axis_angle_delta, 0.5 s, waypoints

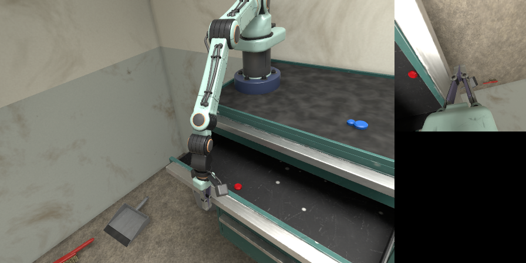R 150 -468 829, 0 -7 -100, 0 -100 7, 0. Camera 508 -749 1375, -64 53 -55, 70 70 -15

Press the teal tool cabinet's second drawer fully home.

position: 0.1 4.7 -0.1; rotation: 1.00 -0.02 0.00 6.4
